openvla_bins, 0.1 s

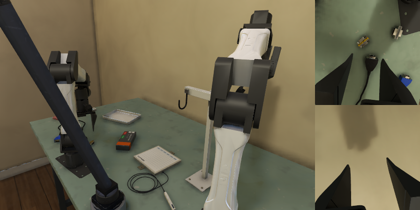R 351 -101 750, 45 15 88, -85 -23 47, 75. L -338 119 983, 8 99 15, -92 13 -37, 58. Camera 506, 0 -94 -33

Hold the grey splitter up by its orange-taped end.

117 106 128 144 126 122 255 124 129 129 128 127 127 196
